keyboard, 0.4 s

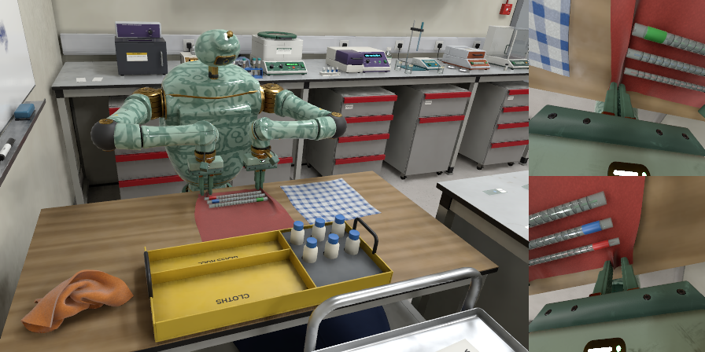R -169 649 1175, 0 100 1, -95 0 -31, 17. L 12 649 1233, 0 100 0, -94 0 -34, 2. Base. Camera 1462, 2 44 90, 100 -5 0

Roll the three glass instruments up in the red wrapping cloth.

R> d3 r1 w1 x8
